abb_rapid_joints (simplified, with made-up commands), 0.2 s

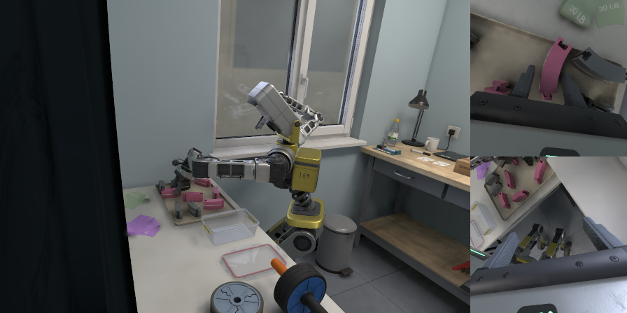R joints 56 119 -6 129 -33 82 18, 240 -267 329, 38 40 -83, 37 -89 -26, 110. L joints 87 18 -97 80 -121 95 112, 561 135 40, 35 40 -85, 75 -66 0, 46. Torso joints 297. Base. Camera -124 1368 705, 27 -91 -32, -95 -31 6
T_ROB_R: MoveAbsJ [56.0,118.8,-6.2,129.2,-33.0,82.1,17.5], v10, fine, tool0;
T_ROB_R: g_MoveTo 110.0;
T_ROB_L: MoveAbsJ [87.5,18.1,-96.5,80.5,-121.0,94.6,112.3], v10, fine, tool0;
T_ROB_L: g_MoveTo 45.7;
Set_torso [296.6];
Set_base [0.0,0.0,0.0];

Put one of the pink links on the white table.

T_ROB_L: MoveAbsJ [87.2,18.0,-96.6,80.2,-121.2,94.2,112.3], v20, fine, tool0;
Set_base [-0.2,0.0,0.0];
